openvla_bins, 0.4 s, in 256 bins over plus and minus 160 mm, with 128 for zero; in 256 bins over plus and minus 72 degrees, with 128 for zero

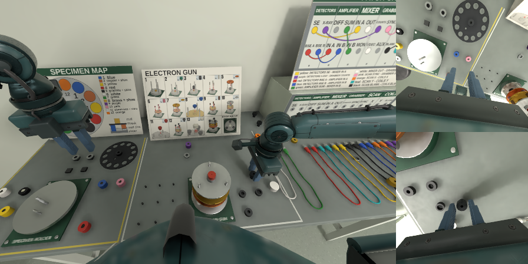R 196 142 484, 0 74 68, -9 -67 73, 31. L -300 40 359, 0 74 67, 97 -16 18, 29. Base. Camera 463, 0 -74 -68

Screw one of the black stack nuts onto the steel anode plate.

128 129 129 128 128 128 1 128 128 128 128 128 128 68 128 128 128
